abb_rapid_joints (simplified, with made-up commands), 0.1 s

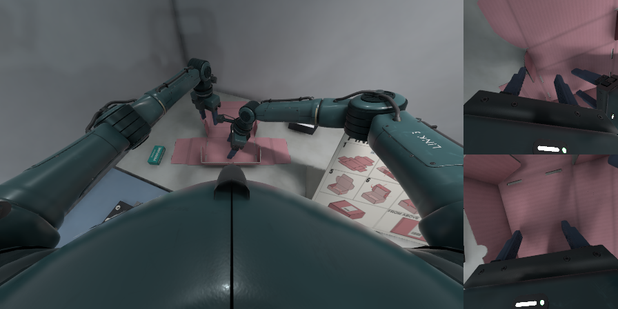R joints 76 15 -107 71 95 -50 -37, 500 8 30, 1 33 -94, 100 1 1, 80. L joints 67 5 -59 40 56 -90 -6, 605 97 97, -3 -4 -100, -57 -82 5, 58. Torso joints 453. Base. Head 0 56. Camera 100 0 569, 56 0 -83, 0 -100 0
T_ROB_R: MoveAbsJ [75.8,14.7,-106.8,71.2,94.8,-49.9,-37.2], v10, fine, tool0;
T_ROB_R: g_MoveTo 79.9;
T_ROB_L: MoveAbsJ [67.4,4.6,-58.8,40.0,56.4,-89.9,-5.6], v10, fine, tool0;
T_ROB_L: g_MoveTo 57.8;
Set_torso [452.9];
Set_base [0.0,0.0,0.0];
Set_head [0.0,56.0];

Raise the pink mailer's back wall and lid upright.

T_ROB_R: MoveAbsJ [73.8,13.9,-106.7,69.2,94.4,-48.7,-38.5], v100, fine, tool0;
T_ROB_L: MoveAbsJ [67.9,5.4,-60.0,39.9,57.5,-89.9,-23.4], v50, fine, tool0;
T_ROB_L: g_MoveTo 97.8;
